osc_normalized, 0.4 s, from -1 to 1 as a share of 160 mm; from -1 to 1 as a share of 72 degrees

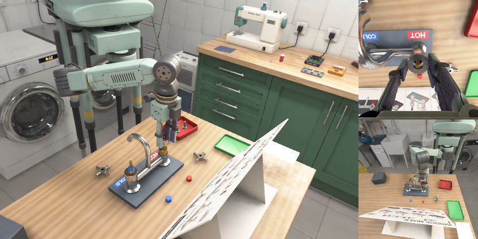R 715 -92 121, 1 -1 -100, -26 96 -1, 39. Base. Camera 1291 -498 681, -65 52 -56, 59 80 6

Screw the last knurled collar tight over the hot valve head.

[0.001, 0.002, -0.035, 0.000, 0.000, 0.000, 0.44, 0.000, 0.000, 0.000]
